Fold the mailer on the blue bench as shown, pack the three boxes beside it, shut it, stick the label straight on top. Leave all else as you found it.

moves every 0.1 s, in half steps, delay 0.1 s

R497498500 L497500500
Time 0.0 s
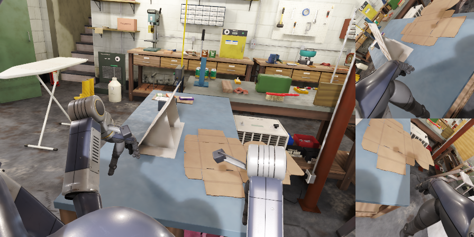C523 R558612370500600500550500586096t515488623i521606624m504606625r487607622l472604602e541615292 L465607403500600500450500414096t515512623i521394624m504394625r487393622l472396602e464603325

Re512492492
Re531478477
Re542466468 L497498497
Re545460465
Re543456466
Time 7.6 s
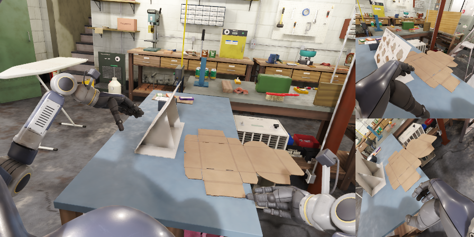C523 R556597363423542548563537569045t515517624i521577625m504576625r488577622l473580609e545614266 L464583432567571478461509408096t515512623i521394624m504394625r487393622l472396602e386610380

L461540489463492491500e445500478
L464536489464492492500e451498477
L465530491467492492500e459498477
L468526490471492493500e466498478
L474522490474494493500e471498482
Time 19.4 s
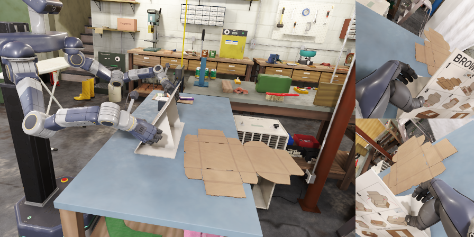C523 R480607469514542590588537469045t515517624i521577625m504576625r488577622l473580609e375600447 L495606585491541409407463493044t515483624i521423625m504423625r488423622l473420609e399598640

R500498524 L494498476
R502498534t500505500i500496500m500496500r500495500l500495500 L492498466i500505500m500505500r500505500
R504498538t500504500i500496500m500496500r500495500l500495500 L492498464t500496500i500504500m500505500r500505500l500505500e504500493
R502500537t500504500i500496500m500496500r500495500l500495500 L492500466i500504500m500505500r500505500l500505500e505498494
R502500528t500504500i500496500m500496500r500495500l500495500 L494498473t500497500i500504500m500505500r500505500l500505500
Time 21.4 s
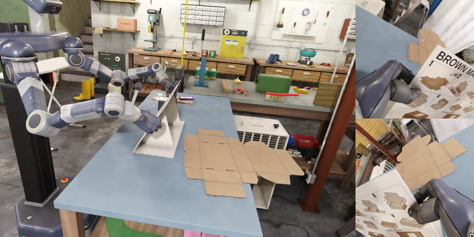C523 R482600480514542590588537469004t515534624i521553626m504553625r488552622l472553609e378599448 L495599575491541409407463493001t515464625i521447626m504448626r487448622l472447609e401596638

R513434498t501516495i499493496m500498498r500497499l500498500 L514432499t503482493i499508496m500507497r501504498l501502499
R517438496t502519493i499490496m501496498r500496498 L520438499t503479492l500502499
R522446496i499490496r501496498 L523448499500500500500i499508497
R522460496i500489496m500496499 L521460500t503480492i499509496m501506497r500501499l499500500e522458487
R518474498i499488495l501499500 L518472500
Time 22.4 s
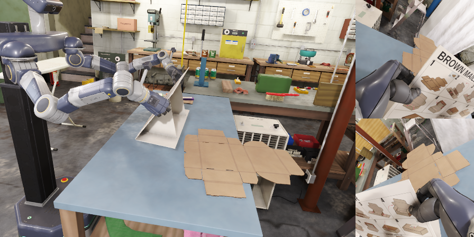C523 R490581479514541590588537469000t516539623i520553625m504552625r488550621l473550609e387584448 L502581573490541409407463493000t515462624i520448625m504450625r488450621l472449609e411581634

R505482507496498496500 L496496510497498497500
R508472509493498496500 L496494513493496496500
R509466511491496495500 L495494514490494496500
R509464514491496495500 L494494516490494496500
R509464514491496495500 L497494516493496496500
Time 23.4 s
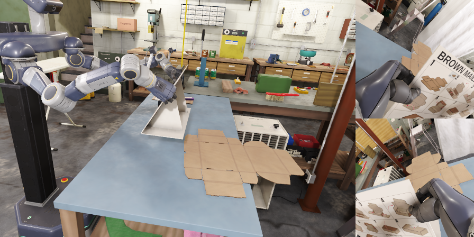C523 R495570483512550586591529470000t516539623i520553625m504552625r487550621l473550609e394573452 L502579578498532405406468492000t515462624i520448625m504450625r488450621l472449609e407587637

hold
hold
B501505500
B504514500
B507525500
Ll499501500 B509535500
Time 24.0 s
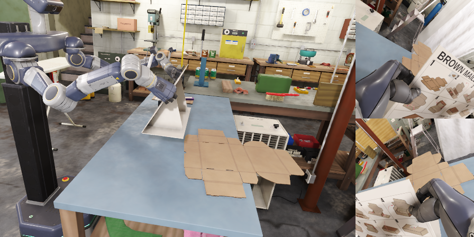C523 R496570486512550586591529470000t516539623i520553625m505552625r487550621l473550609e395573454 L503579580497532405406468492000t515462624i520448625m504450625r487450621l472450609e408587640

B511543500
B514550500
B515556500
B516560500
B517562500
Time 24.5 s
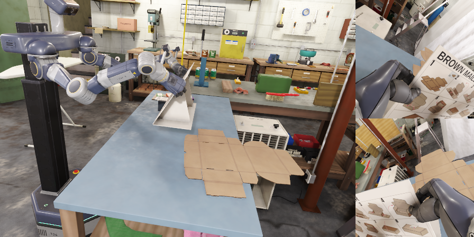C523 R507571513512550586591529470000t516539623i520553625m505552625r487550621l473550609e404573478 L514579607497532405406467492000t515462624i520448625m504450625r487450621l471450610e417587664

Lm501507496l501502499 B517563500
B517562500
Rt500516494m500495497 B516560500
B515556500
B513550500
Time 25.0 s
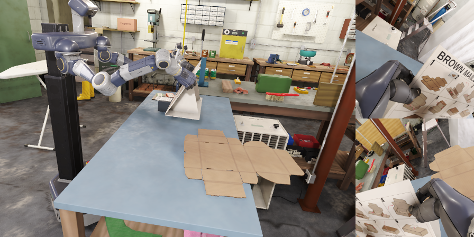C523 R520570547512550586591529470000t516539624i520553625m504551624r487550621l473550609e418573512 L528579641497532405406467492000t515462624i520448625m505450625r487450621l472451609e431587697

B511543500
B509535500
B507526499
B505516500
hold
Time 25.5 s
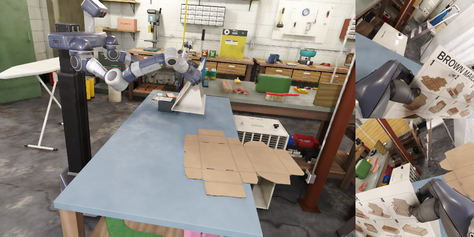C523 R528570566512550586591529470000t515539624i520553625m504551624r487550621l473550609e426573533 L535580661497532405406467492000t515462624i520448625m505450625r487450621l472451609e439587718

Lt502480492i500508497
L496496496
hold
hold
hold
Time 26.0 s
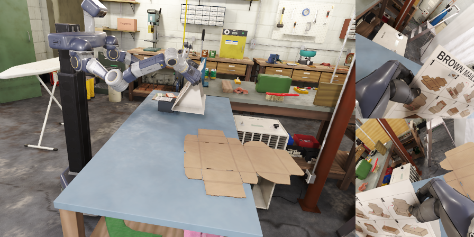C523 R528570565512550586591529470000t515539624i520553625m504551624r487550621l473550609e427573534 L535579660497532405406468492000t515462624i520448625m505450625r487450621l472451609e440587720

hold
hold
hold
R496512502 L494512500
R496528504500500497500 L495528503500500497500
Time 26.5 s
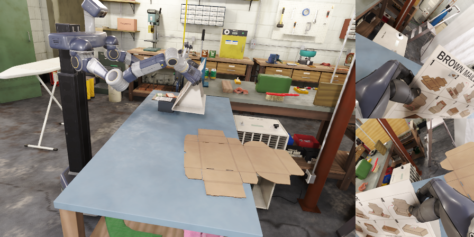C523 R528571566512550586591529470000t515539624i520553625m504551624r487550621l473550609e427573534 L536580660497532405406468492000t515462624i520448625m505450625r487450621l472451609e440587720

R496542504500498497500 L493542505
R497548503 L493548505500498497500
R496554502 L495552503
R494554500 L496552502
R497550500 L496550499
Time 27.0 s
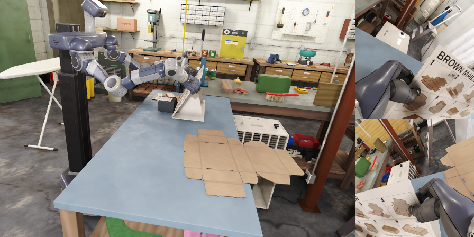C523 R528584567512550586592528471000t515539624i520553625m504551624r487550621l473550609e425582535 L535593662499532405405470491000t515462624i520448625m505450625r487450621l472451609e436595719

R497544500 L496544499
R497532500 L497532500
R497520500 L497520500e499502499
R497512500499500499500 L497512500
R496508502 L497508500
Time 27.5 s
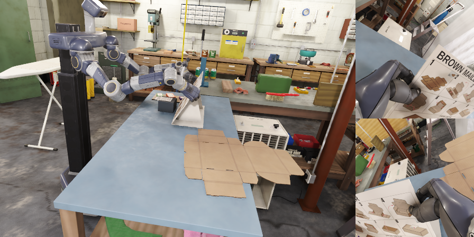C523 R528594567512550586592527471000t515539624i520553625m504551624r487550621l473550609e423588536 L535603661499532405405470491000t515462624i520448625m505450625r487450621l472451609e434600717

R496504499t500516494r500499500 L497506500
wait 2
R499502501500500500500t499512495i500491496m500497498 Lt501485495i500506498m500505498
Rt500504499i500497499m500499500r500499500 Lt500495498i500502499m500502499l500501500
Rt500499500i500501500m500501500r500501500l500501500 Lt500501500i500499500m500499500r500499500l500499500
R497500500t500498500i499502500m500502500r500503500l500503500 Lt500502500i500498500m500498500r500497500l499498500
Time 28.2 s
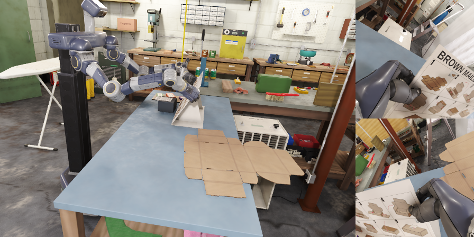C523 R528595567512550586592527471000t516539624i521553625m504552624r487550622l473550609e423589536 L535603662499531405405470491000t516462624i521448625m505450625r487451621l472451609e434600717

Rt500497500i500503500m500504500r500504500l500504500 Lt500503500i500496500m500496500r500496500l500498500
R499500501t499496500i500504500m500505500r500505500l500505500 Lt499503500i500495500m500495500r500495500l499495500
Rt499487500i500513500m500513501r500516500l500514500 Lt499512499i500487500m500485500r500484501l499480501
Rt499480500i500520500m500521501r500524500l499522500 Lt499520499i500483500m500482500r500481500l500476500
Rt500474500i500525500m500523501r500528500l500523502 Lt499525500i500479501m500473500r500478500l501477501
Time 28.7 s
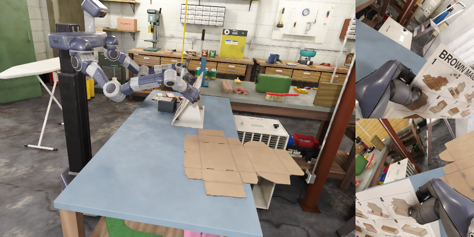C523 R528595567512550586592527471011t515533624i521559625m504558624r487557622l473557609e423589536 L535604662499532405405469491011t516468624i521441625m505443625r487443621l471444609e434600717

Rt500473500i500527500m500524501r501522501l498527499 Lt500526500i500473500m500473500r500477501l501474498
Rt500476501i500527500m500525501r501522500l500523496 Lt500523501i500471500m500472500r500472500l500474495
Rt500482500i500523499m500524500r500521499l501517494 Lt501517500i500476499m500476500r500473500l500478493
Rt500487498m500518499r500515499l502511495 Lt500513498m500483499r500481499l501489495
Rr500509499 Li500494498r500490499l500494496
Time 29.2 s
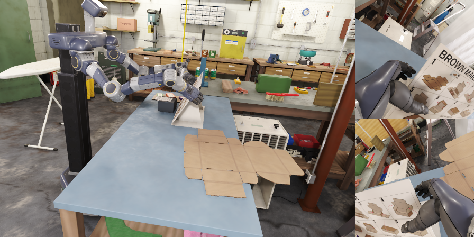C523 R528595567512550586592527471089t515495625i521601626m504597627r488596622l472594608e423589536 L535604662499532405405469491088t515505625i521401626m504402626r487403622l472402606e434600717

Rr500505500l499507497
Rl499505497
hold
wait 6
R497498497 L497498503
R495498490 L498498509
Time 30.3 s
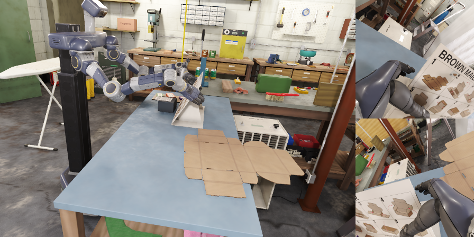C523 R528595567512550586592527471096t515488623i521604625m504606625r488607622l473601604e423589536 L535604662499532405405469491096t515512623i521399626m504393625r487393621l473399604e434600717

R493496472e498488490 L500496527
R489496458e498484485 L502496542
R483496456497500500500 L497496548504502498500
R475498459493498499500 L486496546510502498500
R458496475484494499500 L464494535518506498500
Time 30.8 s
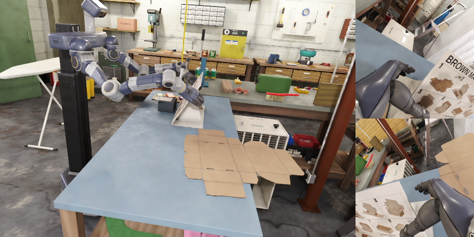C523 R526595559512551585592527471096t515488623i521604625m504606625r488607622l473601604e421587533 L535604670498533406405470491096t515512623i521399626m504393625r487393621l473399604e434599719

R439496491475490501500 L443494524528508496500
R431494500470490500500 L433494518534510495500e467498540
R429494501470490500500 L433492515534510495500e471492538
R435498501470488500500 L438494509534510495500
R443504498472488502500 L443498500534512495500
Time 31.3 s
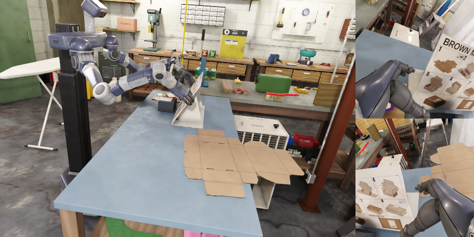C523 R510594555506569572594520472096t515488623i521604625m504606625r488607622l473601604e412590526 L521603677494556417403476491096t515512623i521399626m504393625r487393621l472399604e426599729

R456510493472488502500 L454500486535512494500
R465514488470490500500e485490484 L463502470535510494500
R471516487470490500500e485488484 L467504462535510497500
R471516487470488500500 L465502461534510495500
R471516487470488500500 L465502461534510495500
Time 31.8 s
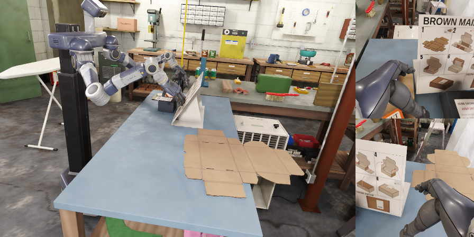C523 R499598552500587550596514477096t515488623i521604625m504606625r488607622l473602604e406589521 L509605673491581442402484493096t515512623i521399626m504393625r487393621l472398604e424595733

R472516489470490500500 L467504462534510495500e523468499
R472518489470490500500 L467506462534512495500
R471518490472490502500 L467506462534512495500
R470518489472490502500 L467504462534510495500
R470518489472490499500 L465506461535510494500
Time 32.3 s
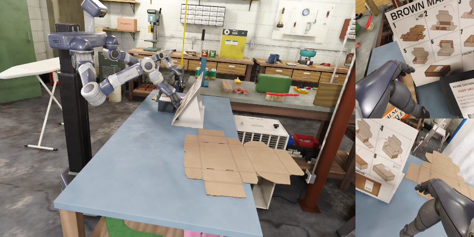C523 R491604548495597523598509484096t515488623i521604625m504606625r488607622l473602604e401589518 L500607664491596472401490499096t515512623i521399626m504393625r487393621l472398604e430588733

R470520489470490500500 L465506461535510494500
R472518489472490502500 L467506462534510495500e539462471
R477514490476490500500 L473506468527508497500
R481512494482492500500e488494492 L479504476521506497500
R489506498490496499500 L487500488
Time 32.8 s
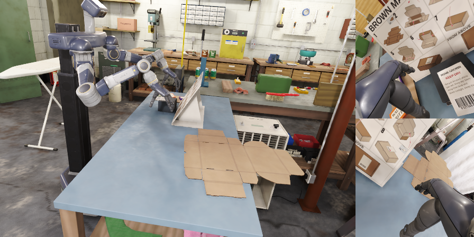C523 R484609543494600496600505492096t515488623i521604625m504606625r488607622l473602603e396589515 L491610655495600504400494505096t515512623i521399626m504393625r487393621l472398603e440579725

L494500497503502500500
hold
L499500501500500500500
hold
hold
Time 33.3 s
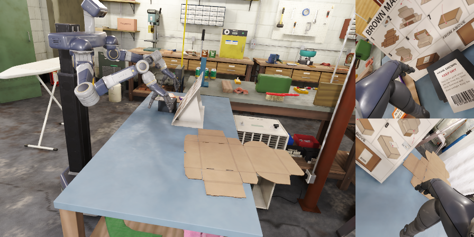C523 R482610543495600492600505493096t515488623i521604625m504606625r488607622l472602603e395589515 L490610653495599509400495507096t515512623i521399626m504393625r487393621l472398603e441577723

hold
R497498503 L499498501
hold
hold
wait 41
B500497500
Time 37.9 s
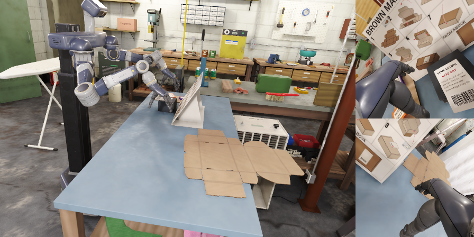C523 R482610543495600492600505493096t515488623i521604625m504606625r488607622l472603603e395589515 L490610653495599509400495507096t515512623i521398625m504393625r487393621l472397603e441577723

B500491501
B499482501
B499473501
R497500492500500500500 B499465502
B499458502
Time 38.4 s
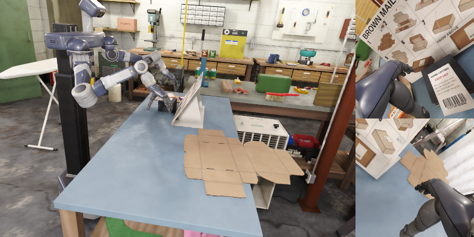C523 R481610535495599492600505494096t515488623i521604625m504606625r488607622l472603603e394589508 L489610645495600509400495506096t515512623i521397625m504393625r487393621l472397603e440577716

B499452502
B498446503
B498442503
B498438503
B498435503
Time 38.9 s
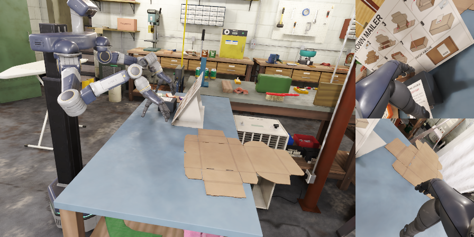C523 R478610507494599491600505495096t515488623i521604625m504606625r488607622l472603603e392588480 L484610617495599509400495505096t515512623i521397625m504393625r487393621l472397603e435577690

B498434503
B499433503
B499434504
B498435504
B498438503
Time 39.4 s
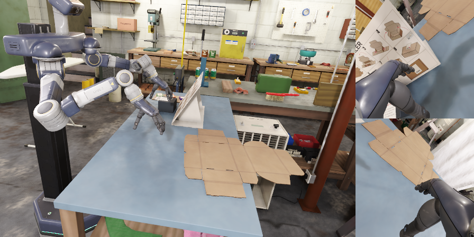C523 R475610471495600492600505496096t515488623i521604625m504606625r488607622l472603603e389588444 L479610582495599509400495504096t515512623i521397625m504393625r487393621l472397603e429577654

B498442502
B498447502
B498452503
B499458503
B499466502
